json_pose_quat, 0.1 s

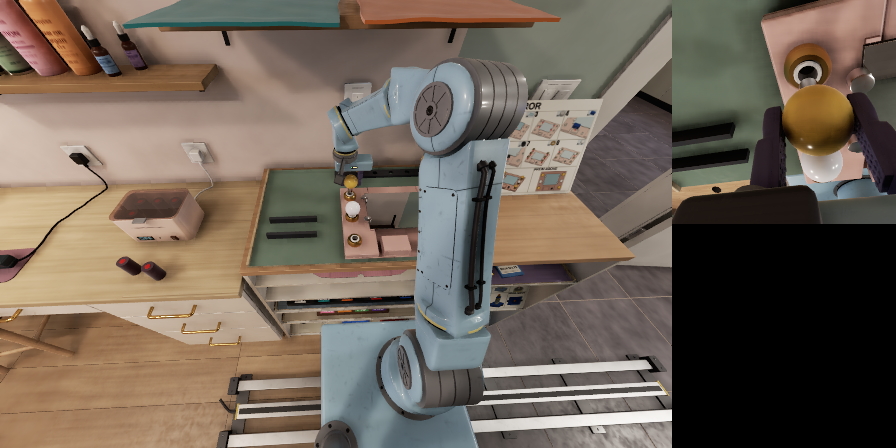R 554 132 106, 0 0 -100, 0 -100 0, 41. Base. Camera 16 181 577, 62 -3 -79, -4 -100 0
{"arm": {"position": [0.554, 0.132, 0.106], "rotation": [0.001, -1.000, 0.001, -0.002], "gripper": 0.041}, "base": [0.000, 0.000, 0.000]}

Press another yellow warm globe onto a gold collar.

{"arm": {"rotation": [0.001, -1.000, 0.000, -0.002], "gripper": 0.031}}
